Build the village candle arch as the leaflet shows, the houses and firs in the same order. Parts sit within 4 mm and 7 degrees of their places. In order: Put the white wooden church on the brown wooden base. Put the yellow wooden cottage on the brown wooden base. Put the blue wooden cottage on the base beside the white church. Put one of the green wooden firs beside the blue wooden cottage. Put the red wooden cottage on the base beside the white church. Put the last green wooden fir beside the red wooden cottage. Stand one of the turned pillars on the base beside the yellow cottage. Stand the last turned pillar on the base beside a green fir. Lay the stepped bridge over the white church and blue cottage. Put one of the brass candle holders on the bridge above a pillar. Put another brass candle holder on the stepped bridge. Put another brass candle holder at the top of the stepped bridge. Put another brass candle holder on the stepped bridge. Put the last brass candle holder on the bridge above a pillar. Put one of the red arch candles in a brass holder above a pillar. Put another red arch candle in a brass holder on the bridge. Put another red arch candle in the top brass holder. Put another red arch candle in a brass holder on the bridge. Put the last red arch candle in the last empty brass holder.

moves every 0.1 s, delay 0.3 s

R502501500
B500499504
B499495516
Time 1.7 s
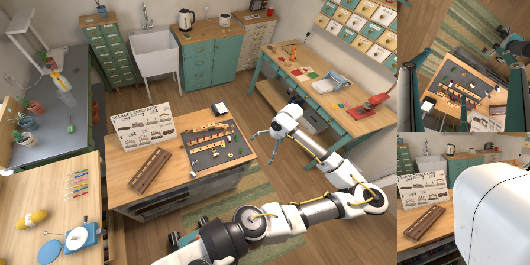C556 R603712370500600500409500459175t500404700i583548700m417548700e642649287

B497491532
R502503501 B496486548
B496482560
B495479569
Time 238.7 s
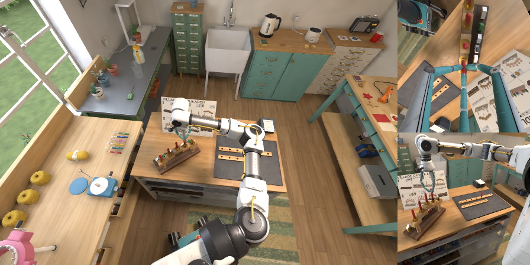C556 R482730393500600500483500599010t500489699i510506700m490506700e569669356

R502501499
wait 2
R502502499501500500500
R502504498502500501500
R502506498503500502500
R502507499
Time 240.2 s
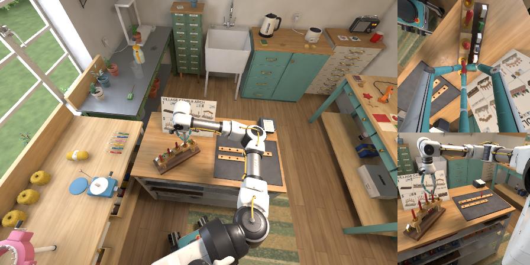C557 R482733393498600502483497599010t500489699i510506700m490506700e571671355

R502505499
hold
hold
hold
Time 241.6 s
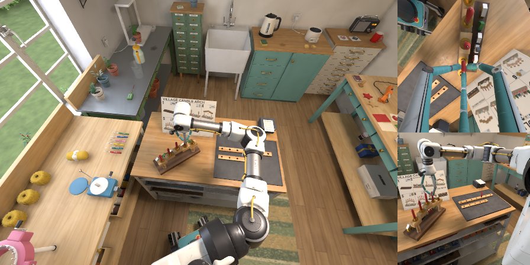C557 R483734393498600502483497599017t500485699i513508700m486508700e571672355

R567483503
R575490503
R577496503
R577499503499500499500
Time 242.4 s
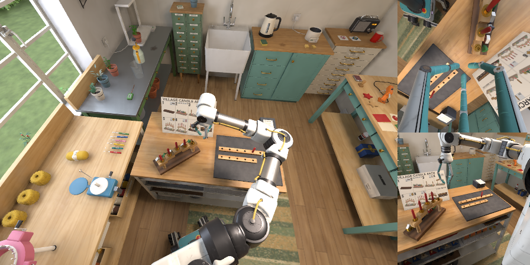C556 R515721395498600502483497599025t500481699i516510700m483510700e595665347

R577507503499500500500
R577509504
R576511504
R576514503
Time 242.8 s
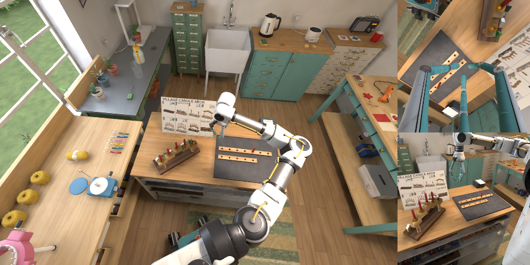C556 R539722397498600502483498599025t500481699i516510700m483510700e610662336

R575517503500500499500
R575520503
R573525503
R571530503
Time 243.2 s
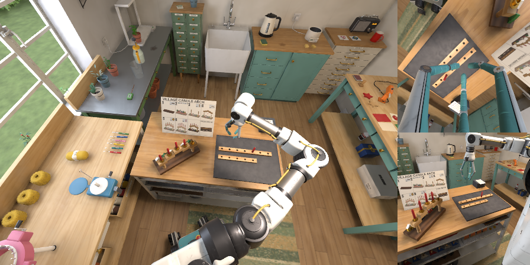C556 R562725398498600501483499599025t500481699i516510700m483510700e621661325

R568536503
R564542503500500499500
R557550502
R549556501
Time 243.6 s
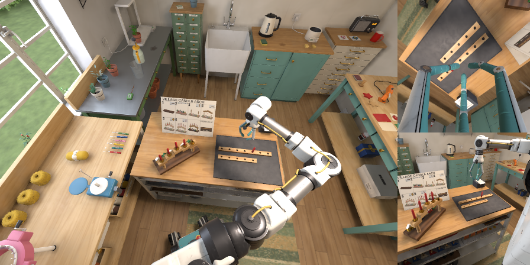C556 R582732399499600501483499599025t500481699i516510700m483510700e628660315

R537559501
R526558500500500499500
R515549500
R508539499
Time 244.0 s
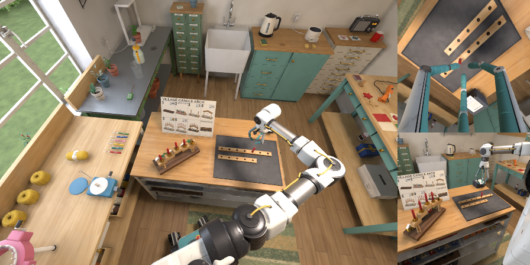C556 R602748401499600500483500599025t500481699i516510700m483510700e630660311

R504524499
hold
R501505499500500500500
R500502499
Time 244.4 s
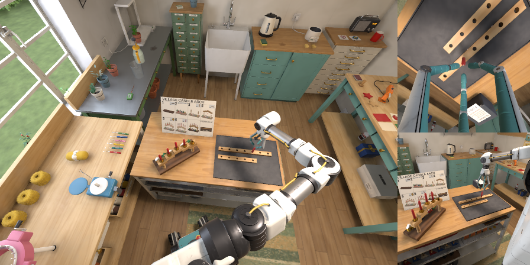C556 R607762401500600500483500599025t500481699i516510700m483510700e629663313

R500501499
hold
hold
hold
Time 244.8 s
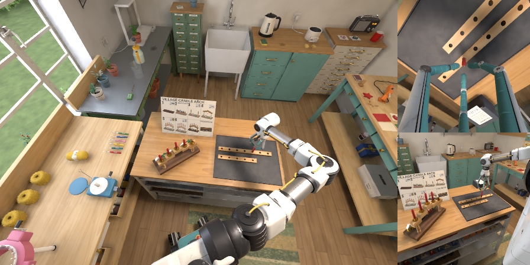C556 R607765401500600500483500599025t500481699i516510700m483510700e628664314

R499500499
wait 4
R501507498
R501514498
R501522498e493505511
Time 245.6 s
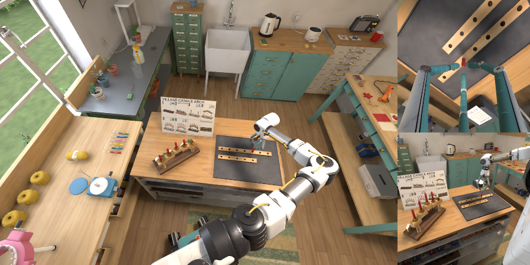C556 R607765401500600500483500599025t500481699i516510700m483510700e628664314

R501526499
R501525499
R501521499
R500514499
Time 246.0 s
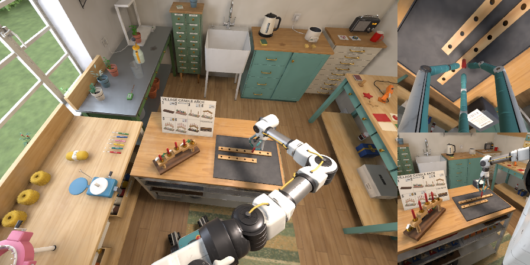C556 R607769401500600500483500599025t500481699i516510700m483510700e628665314

hold
hold
hold
hold
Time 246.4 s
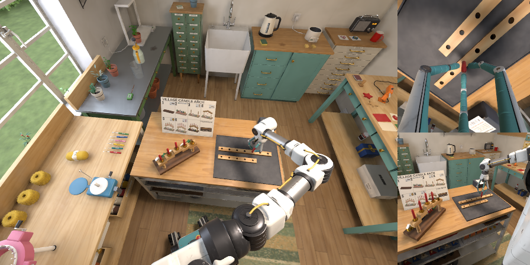C556 R607775401500600500483500599025t500481699i516510700m483510700e626666316

Rt500508501i493496500m507496500
hold
Rt500506500
hold
Rt500502499i497498499m503498499
Rt500503498i496497498m505498498
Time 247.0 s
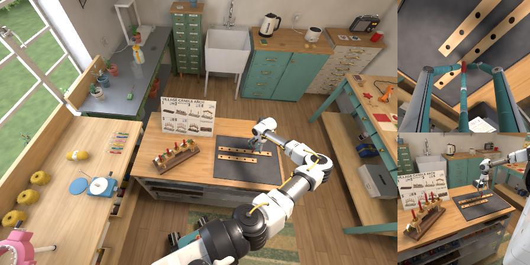C556 R607776401500600500483500599014t500487700i511507700m488507700e626666316

Ri495496498m506497498
Rt500504499i494495498m507496498
Ri494495497m508496497
Rt500505500i492496497
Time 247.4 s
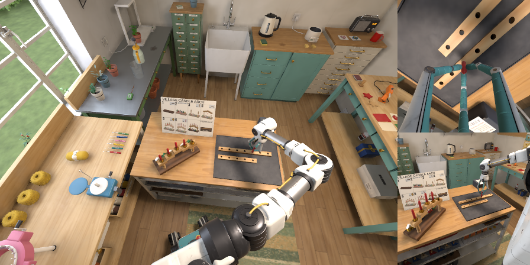C556 R607776401500600500483500599011t500489700i510506700m489506700e626666316

hold
hold
hold
R500494499
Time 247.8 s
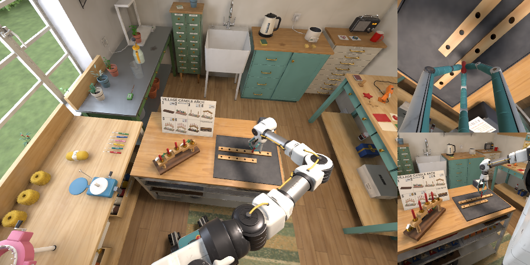C556 R607776401500600500483500599010t500488700i511505700m491505699e626666316

R500485499
R500471499
R498459498
R491447499
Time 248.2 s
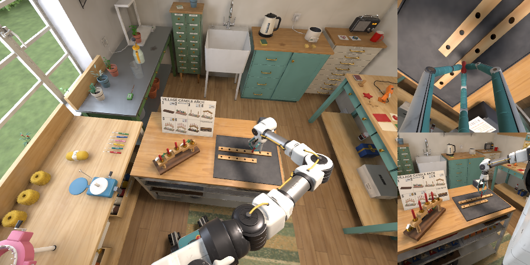C556 R607775401500600500483500599010t500489700i510505700m491506699e626666316

R482439499
R470438499
R459442499
R449449500
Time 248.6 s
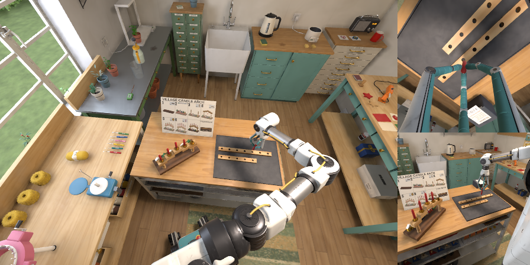C556 R605762401500600500483500599010t500489700i510505700m491506699e628663314

R442456500
R437464500
R433470499
R431476499
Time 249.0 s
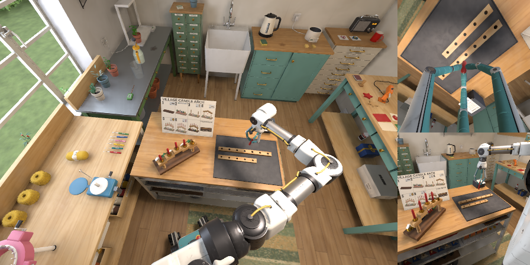C556 R592744401500600500483500599010t500489700i510505700m491506699e629661313

R429480500e471505536
R427485500e467505538
R427488500e463504540
R426491500
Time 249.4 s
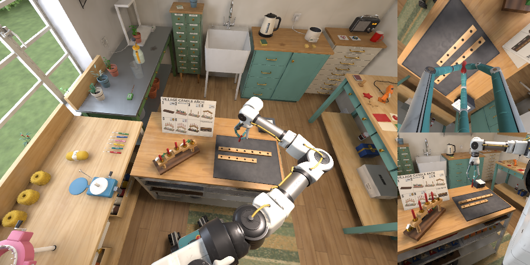C556 R571734401500600500483500599010t500489700i510505700m491506699e624662320

R427493500500500501500
R426495500
R427497500
R427498499
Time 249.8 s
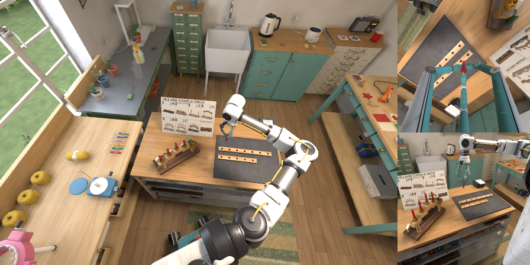C556 R548730401500600500483500599010t500489700i510505700m491506699e615664331

R426500500
R427502499e439505534
R428505499e439504530
R435509499
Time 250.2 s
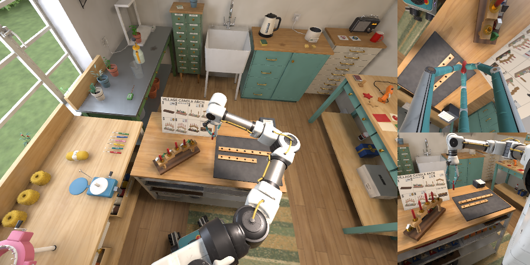C556 R528729401500600500483500599010t500489700i510505700m491506699e601666342

R444512500
R461516500
R476517499
R490514499
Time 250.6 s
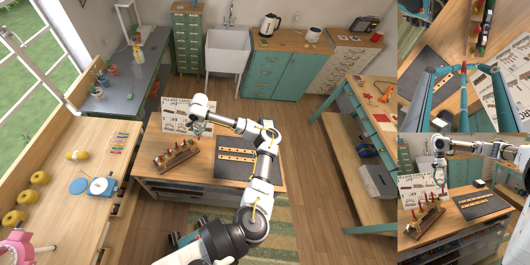C557 R503730401500600500483500599010t500489700i510505700m491506699e585667351

hold
hold
hold
hold
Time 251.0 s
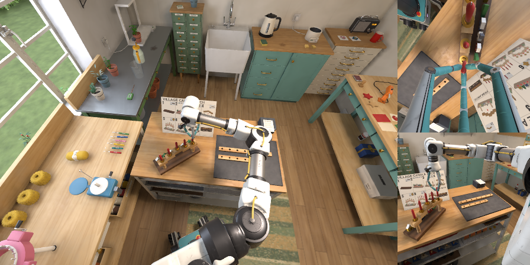C557 R494735401500600500483500599010t500489700i510505700m491506699e577670354

hold
hold
hold
R503501499
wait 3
R502500499
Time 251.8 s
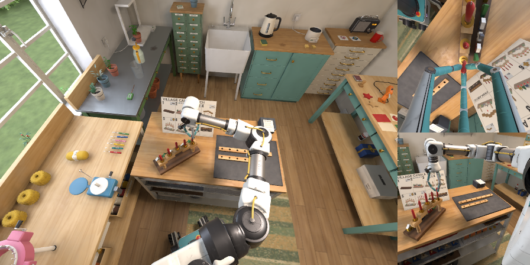C557 R494735401499600500483500599010t500489700i510505700m491506699e577670354

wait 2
R502501500499500500500
R502504501495500499500
R501505502494500499500
R501506502495500500500
R500506500
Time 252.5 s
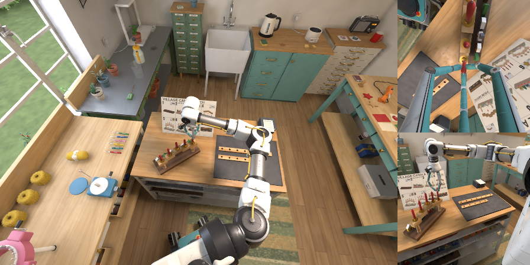C557 R495735401500600500483500599010t500489700i510505700m491506699e577670354

R502507499
R502508499
R502509499
R501509499
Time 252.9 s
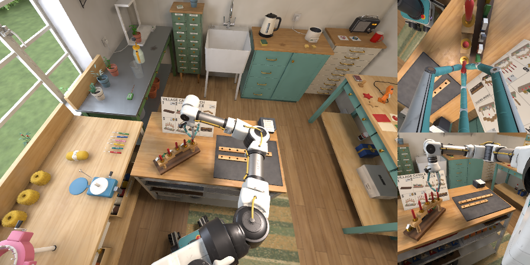C557 R495737402500600494483506598010t500489700i510505700m491506699e575671354

R501508499
R502508499
R502507499
hold
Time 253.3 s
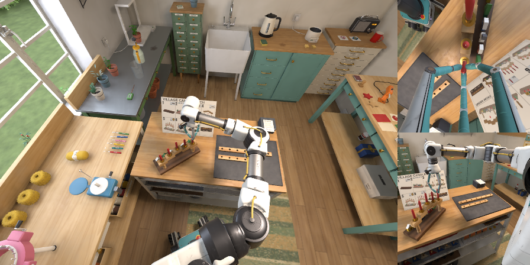C557 R495739402500600494483506598010t500489700i510505700m491506699e574672354

R502503499
hold
hold
Rt500500499i499500500m500499500
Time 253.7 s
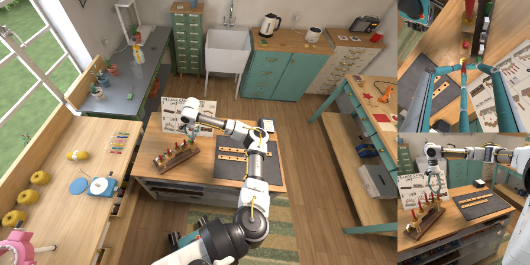C557 R495741402500600494483506598010t500489700i510505700m491506699e574673354

Rt500500501i500500501m500500501
Rt500499500i501500500m499501500
Rt500499500i501501500m499501500
Rt500498499i502501499m498501499
Rt500497500i502502500m498501500
Rt500492500i507504500m493504500
Rt500488500i510507500m489506500
Rt500485499i514509500m486508500
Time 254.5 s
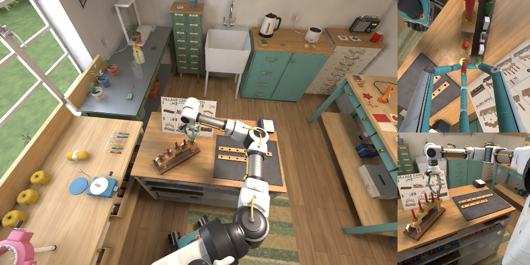C557 R495741402500600494483506598014t500487700i512506700m489507700e574673354

Rt500487499i512507500m488507500
Ri507504500
hold
hold
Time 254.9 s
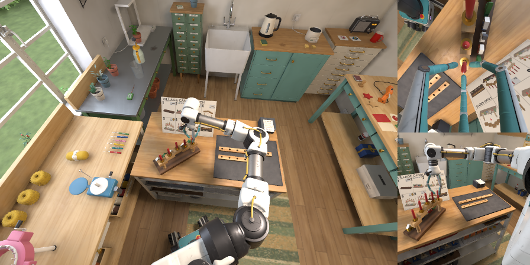C557 R495741402500600494483506598034t500476700i521511700m480511700e574673354

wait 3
R502497499
R502491499
R504480499
R507469498
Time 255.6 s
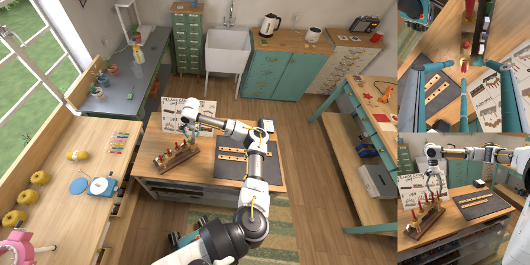C557 R495741402500600494483506598056t500466699i530517700m470517700e574673354

R517461496501500500500e505481501
R531458493502500500500
R547462489
R559470487502500500500
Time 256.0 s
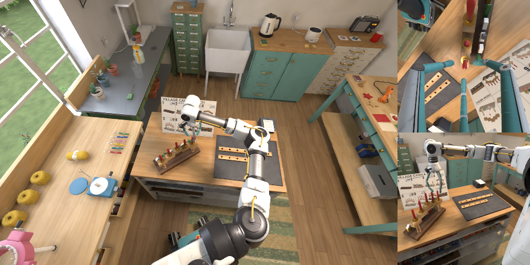C557 R496735401500600494483506598056t500466699i530517700m470517700e575671354

R566480486502500500500
R569489486
R566497486502500500500
R559505487
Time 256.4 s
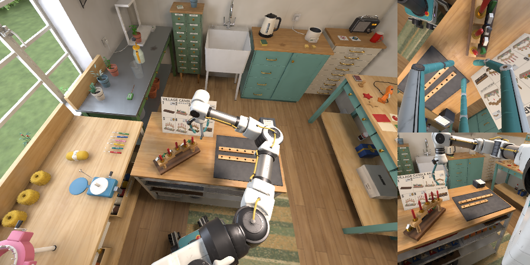C556 R507724399500600497483503598056t500466699i530517700m470517700e586665351

R546512490
R530517493
R517516496
hold
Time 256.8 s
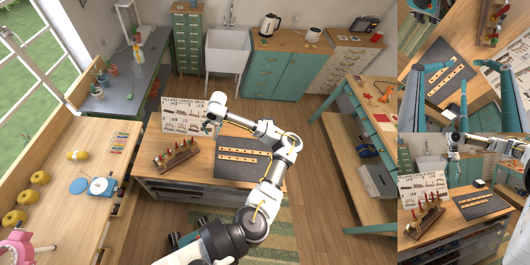C556 R529722395500600499483501599056t500466699i530517700m470517700e603664341

hold
R502502499501500500500
hold
hold
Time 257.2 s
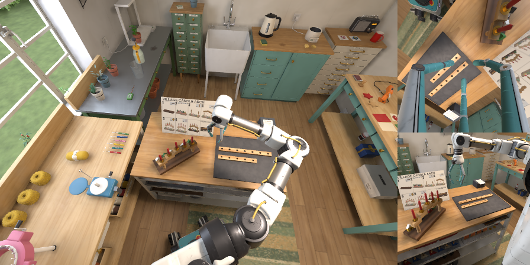C557 R534726394500600499483501599056t500466699i530517700m470517700e609665337

hold
hold
hold
hold
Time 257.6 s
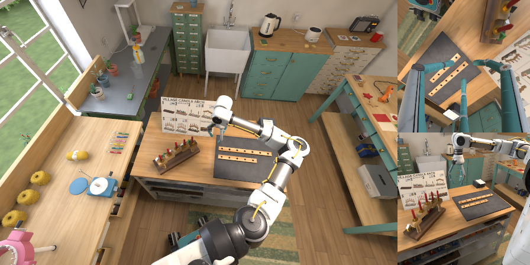C556 R534726394500600500483500599056t500466699i530517700m470517700e609665337

hold
hold
hold
hold
